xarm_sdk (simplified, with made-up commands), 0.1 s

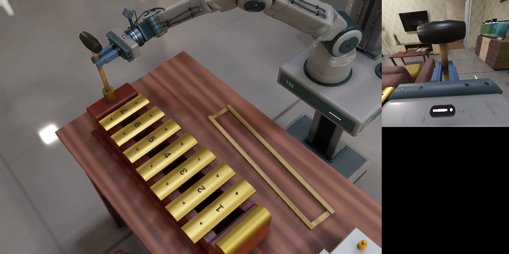R 713 -386 1162, 100 0 -5, 0 -100 1, 14. Camera 1001 479 1970, -34 -49 -81, -76 64 -7
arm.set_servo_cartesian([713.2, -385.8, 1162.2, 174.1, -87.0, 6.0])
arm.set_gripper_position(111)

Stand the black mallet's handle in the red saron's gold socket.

arm.set_servo_cartesian([713.3, -385.9, 1157.1, 173.6, -87.0, 6.5])
arm.set_gripper_position(0)
